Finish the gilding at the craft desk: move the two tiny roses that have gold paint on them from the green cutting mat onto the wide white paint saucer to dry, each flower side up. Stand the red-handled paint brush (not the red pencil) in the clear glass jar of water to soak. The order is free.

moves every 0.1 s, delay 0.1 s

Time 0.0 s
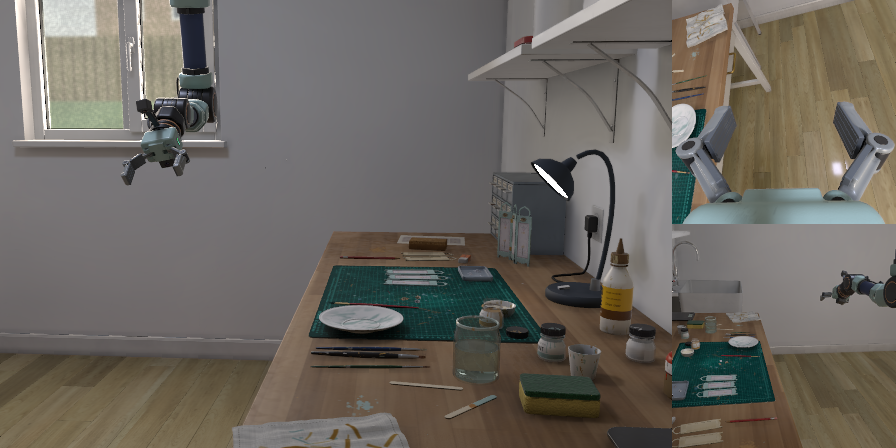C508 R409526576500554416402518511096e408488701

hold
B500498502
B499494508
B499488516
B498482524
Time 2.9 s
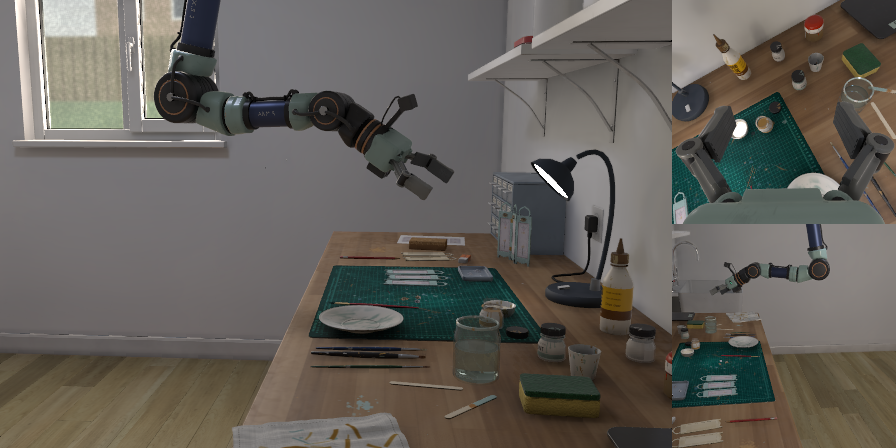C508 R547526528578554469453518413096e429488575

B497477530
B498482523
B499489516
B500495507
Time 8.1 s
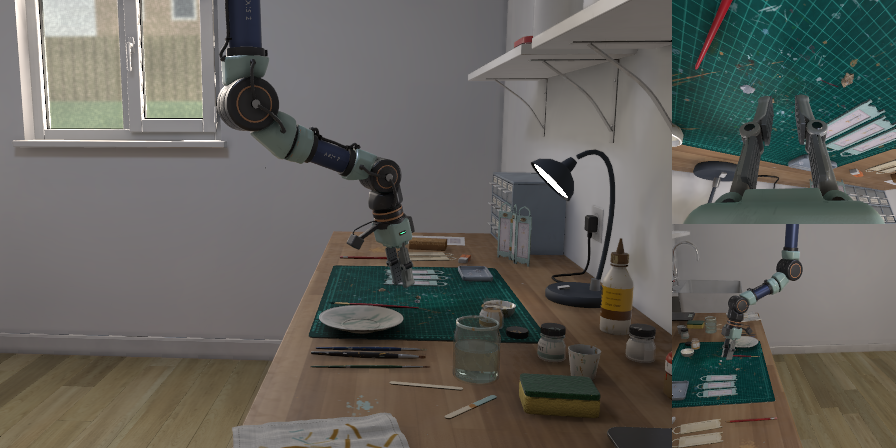C508 R536581594523596514449500586023e460491559

R482502532
R485504527501502500500
R490504519
R494503511
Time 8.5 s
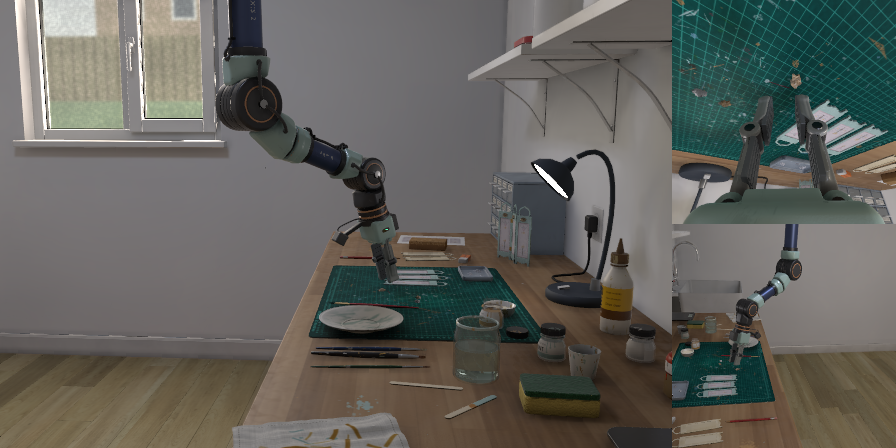C508 R529582607524596513452500588023e461491558

R498501505500500500500
hold
R500500500
hold
R500501500500501500500
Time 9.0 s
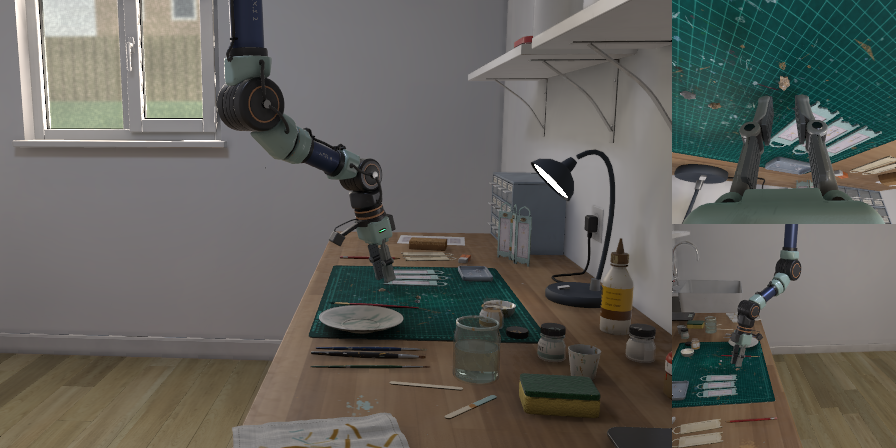C508 R528583609524596513452500588023e461491559

R500505500500503500500
R500509500500505500500
R500511500500505500500
R500510500500503500500
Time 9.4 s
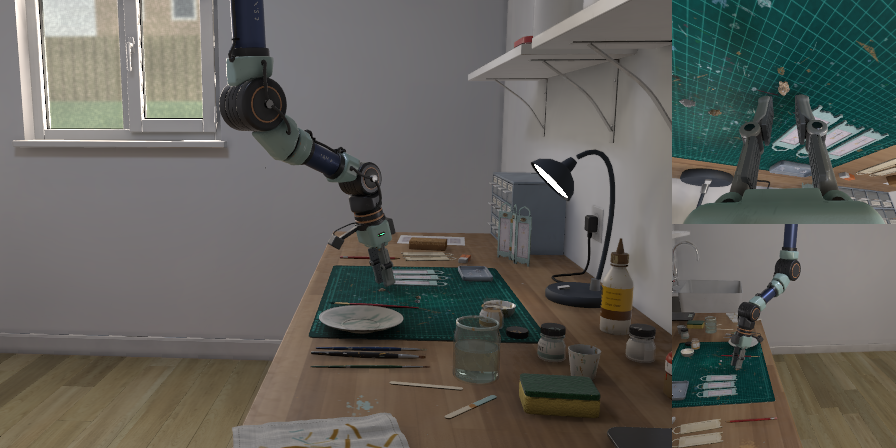C508 R528586609525596512456500590023e462491560

R500507500
R500504500
hold
R500501500500500500485
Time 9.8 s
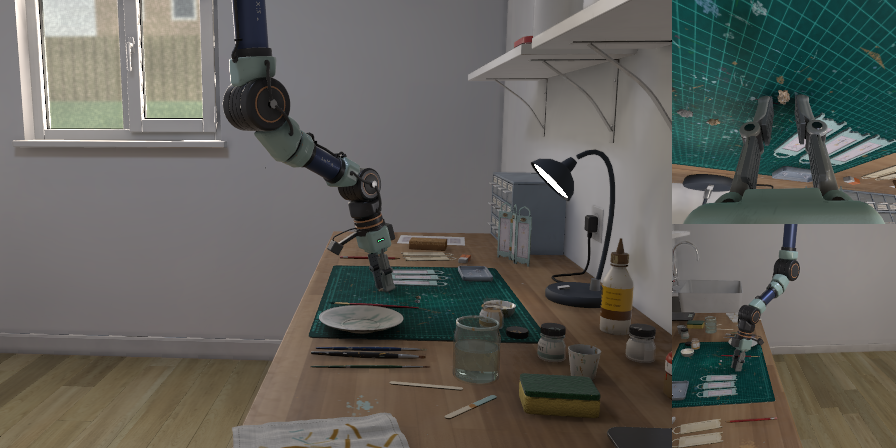C508 R528588609525596511458500591023e464491561

hold
hold
hold
R500500499
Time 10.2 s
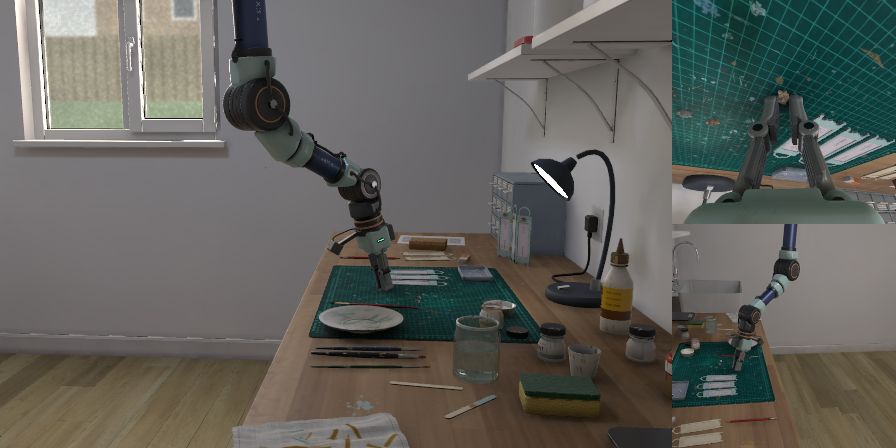C508 R528588609525596512458500591011e464491561

R500497499
R500492499500500500496
R500486497500500500504
R499484494
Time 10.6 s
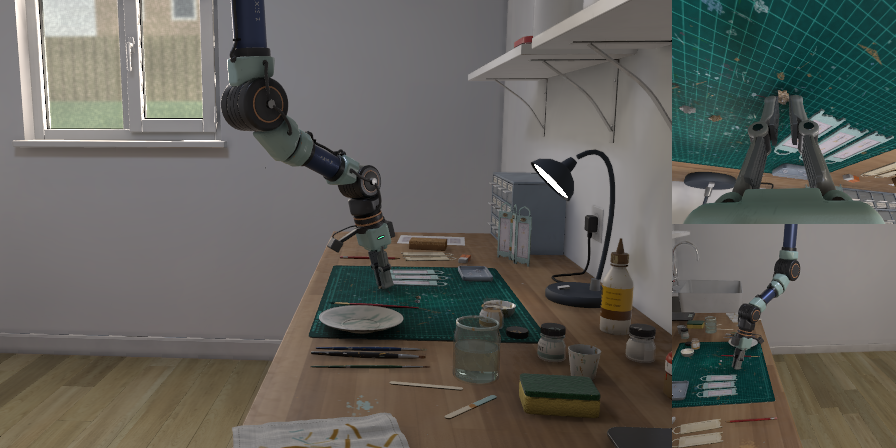C508 R528586608525596512458500591010e463491560

R498490495
R499496498
hold
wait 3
R499497493500503499500
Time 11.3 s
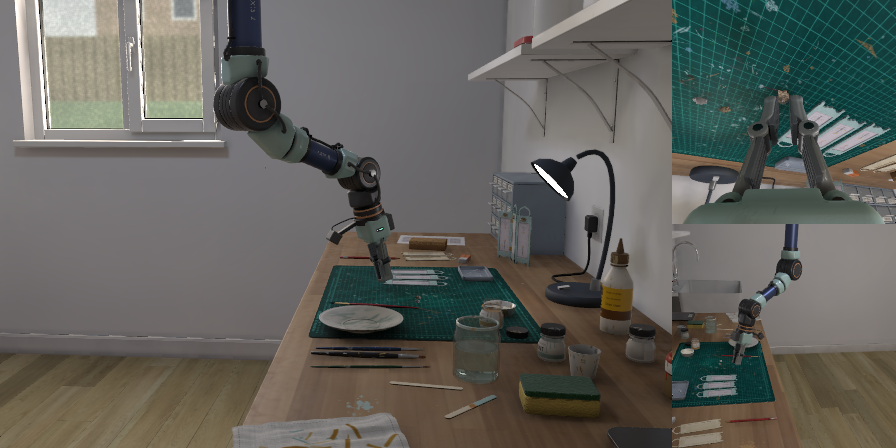C508 R528582607525596511458500591010e460491558

R496493484500506498500
R492491471501510497500
R490490461501513497500
R488491453501515497500
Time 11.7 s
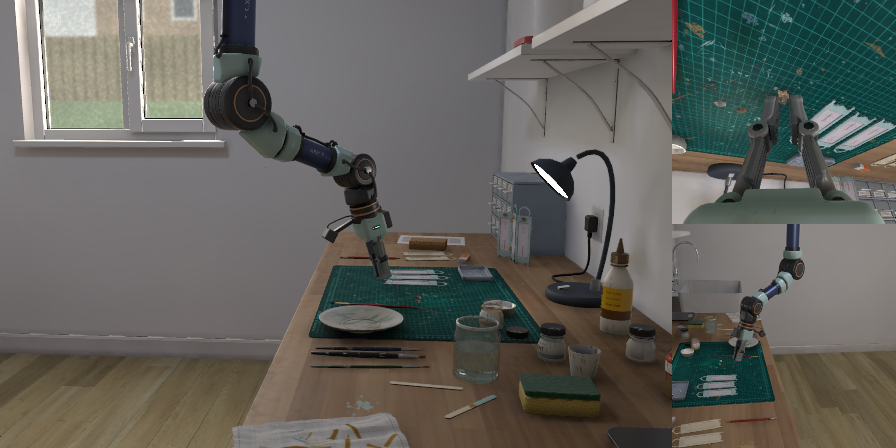C508 R526580601528595510466500594010e454491554

R488493452500516496500
R486495450500516497500
R486496449500516499500
R487499450500516501500
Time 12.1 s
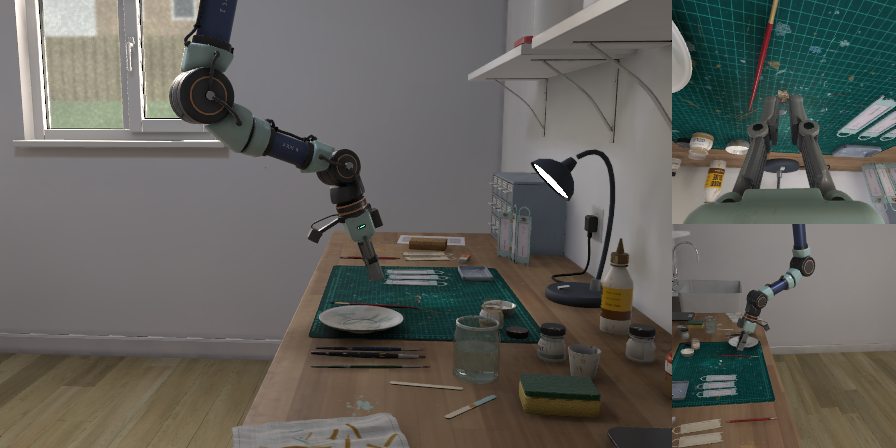C508 R520576580534594505487500599010e439487549

R487501450500516502500
R486504449499517502500
R487507451499516503500
R487513455499514504500
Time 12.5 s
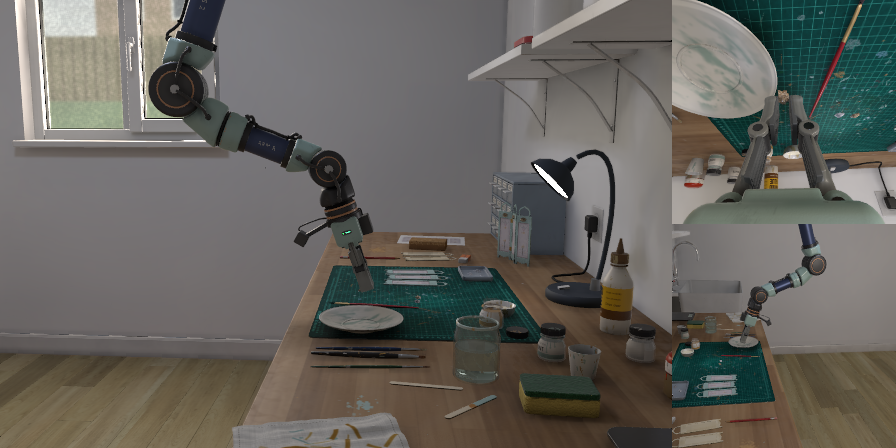C508 R515576559532595498511498599010e429485559

R490518463498511503500
R494520476498506502500
R497517489
R499511496
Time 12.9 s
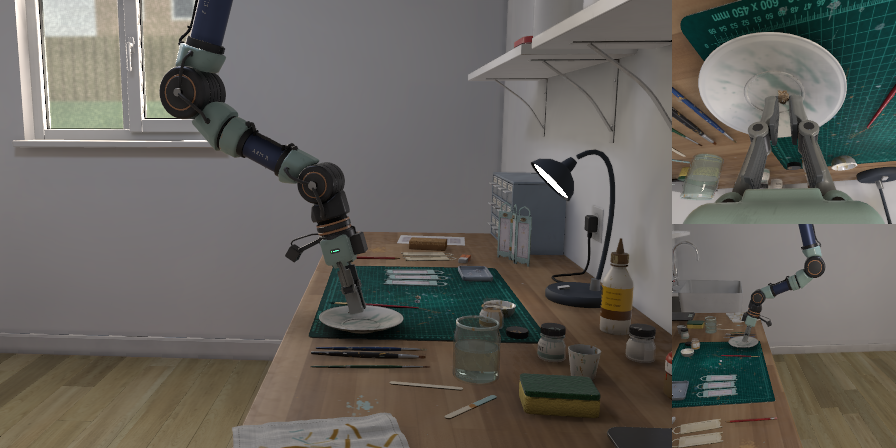C508 R510583544527596493526499597010e434486570

R499506499
hold
R501500500500500500510
R501500500500500500508
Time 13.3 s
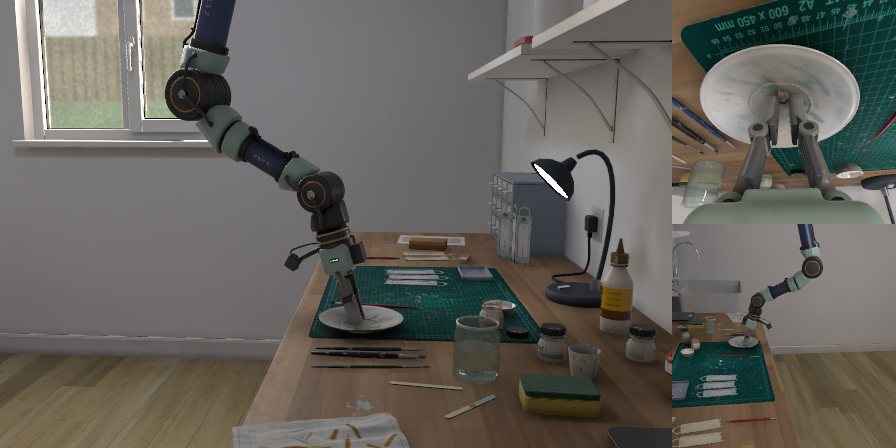C508 R510586543527596493526500597010e435487570

hold
hold
hold
hold
R500492501500501500500
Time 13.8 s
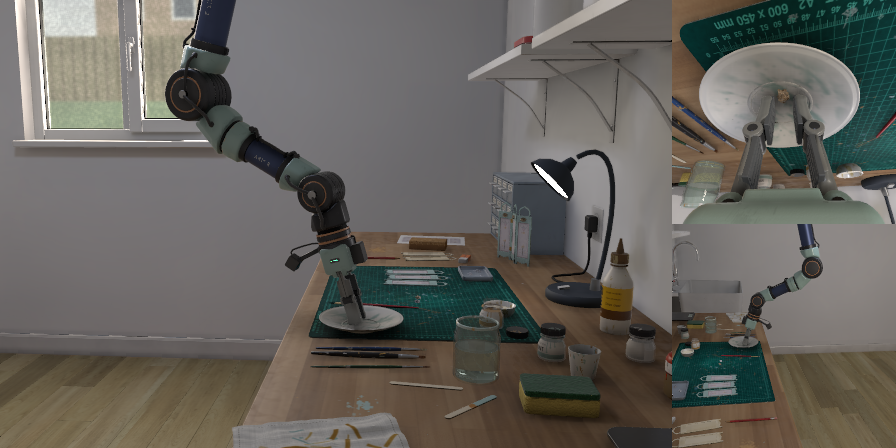C508 R510586543527596493526500597019e436487569

R503484504500502499503
R511478514500504497500
R520477525499507496500
R527482534499509495500
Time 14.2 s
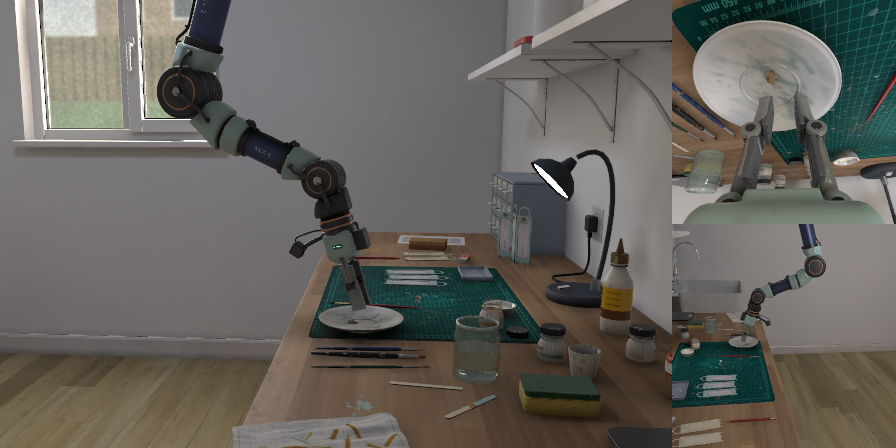C508 R513579547529595491531500595022e432486568

R531491539500510496500
R532498541502509498500
R532502542503509500500
R531504542504509502500
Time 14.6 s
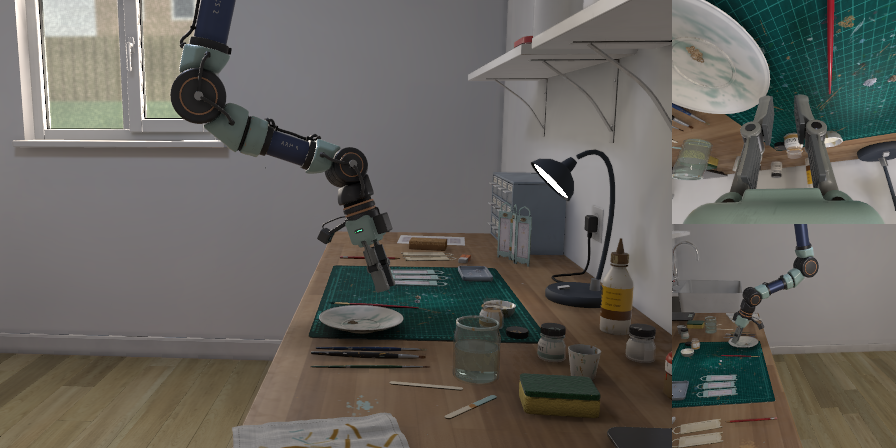C508 R526576563532594486543499590022e438488554

R531506542504509505500
R531509542505509507500
R530510540505509509500
R525510535505508509500
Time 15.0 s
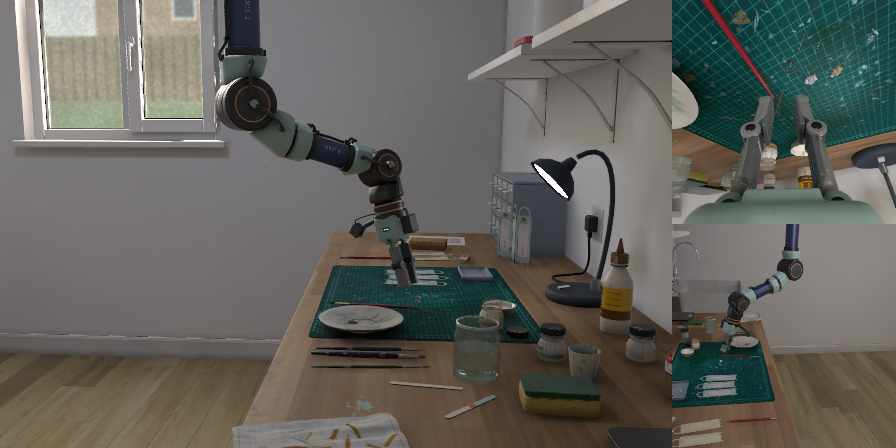C508 R539579581523597488556498583022e459491558

R520509528504507508500
R513508519503505506500
R509505512502502504500
R502503504
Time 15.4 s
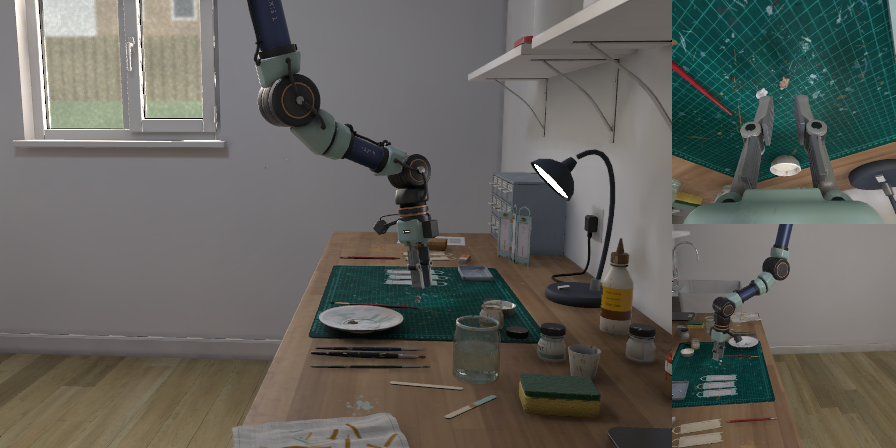C508 R547583591512599490563500577022e478489567

R501501501
hold
hold
R498501501502503502500
R497502501505505504500
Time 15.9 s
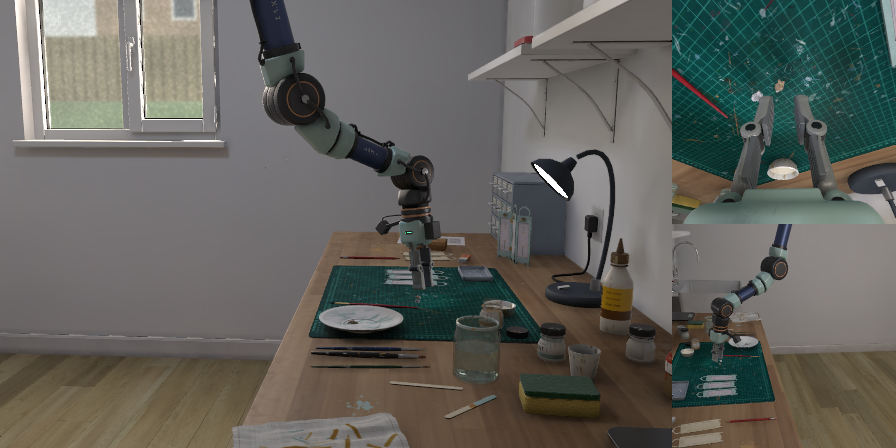C508 R548583592511599491563500578022e481489568

R496502502508507506500
R495503503509509508500
R496504503509510510500
R497505501508509510500
